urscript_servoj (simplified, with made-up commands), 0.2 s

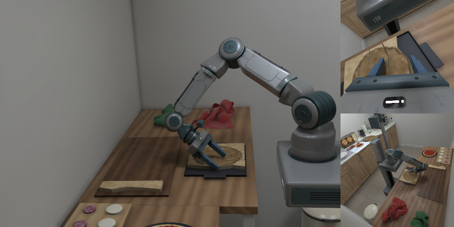R joints 44 61 48 105 -30 86 47, 388 -58 32, -75 11 -65, 30 93 -20, 72. Torso joints 571. Base. Camera 299 1422 707, 17 -94 -31, -99 -15 -7
servoj([0.7668, 1.0561, 0.8328, 1.8261, -0.5191, 1.5013, 0.8143])
rq_move(87)
set_torso([0.571])
set_base([0.000, 0.000, 0.0000])

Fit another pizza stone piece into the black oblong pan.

servoj([0.7708, 1.0324, 0.8478, 1.8283, -0.4941, 1.5175, 0.8260])
rq_move(91)
set_base([0.000, 0.000, -0.0001])
